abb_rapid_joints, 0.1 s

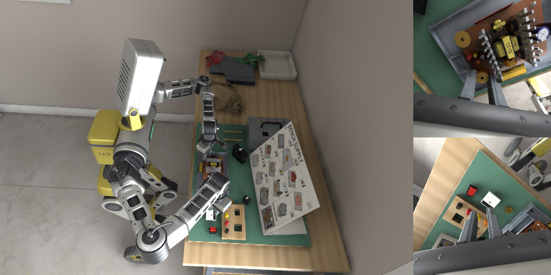R joints 116 61 -112 118 -78 86 5, 382 -254 965, 0 0 -100, -76 66 0, 19. L joints 81 32 -90 118 81 -89 48, 348 78 873, 0 0 -100, -61 -79 0, 22. Torso joints 373. Base. Camera 310 -742 1988, 2 64 -76, 100 3 5
T_ROB_R: MoveAbsJ [116.3,61.3,-111.9,117.9,-78.4,85.5,4.7], vmax, fine, tool0;
T_ROB_R: g_MoveTo 18.7;
T_ROB_L: MoveAbsJ [81.0,32.3,-89.7,118.4,81.2,-89.5,48.5], vmax, fine, tool0;
T_ROB_L: g_MoveTo 21.9;
Set_torso [373.3];
Set_base [0.0,0.0,0.0];

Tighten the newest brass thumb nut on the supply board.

T_ROB_R: MoveAbsJ [116.1,61.3,-112.0,117.9,-78.7,85.2,4.7], vmax, fine, tool0;
T_ROB_L: MoveAbsJ [82.5,32.2,-91.6,118.2,81.9,-87.9,18.9], vmax, fine, tool0;
T_ROB_L: g_MoveTo 17.2;
Set_torso [375.3];
